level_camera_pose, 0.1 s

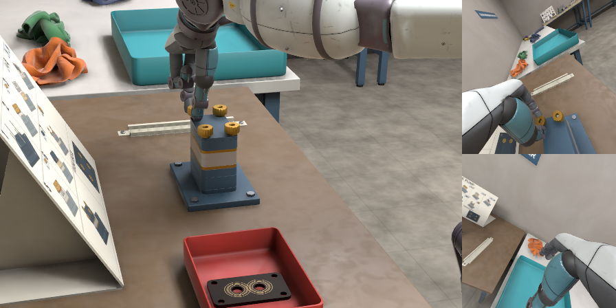R 57 140 1794, 0 100 0, -99 0 -13, 119, tips 21 -14 152, 30 130 154, 6 130 155. L -61 450 1225, -1 100 -1, 44 0 -90, 7, tips 21 -37 153, 24 -76 155, 9 -54 83. Camera 585, 0 40 92, 100 -1 0
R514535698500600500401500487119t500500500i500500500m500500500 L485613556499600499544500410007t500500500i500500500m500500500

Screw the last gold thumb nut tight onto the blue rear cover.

R514535699500600500401500487119 L485612557500600499508499400000t503484496i502515495m500500497
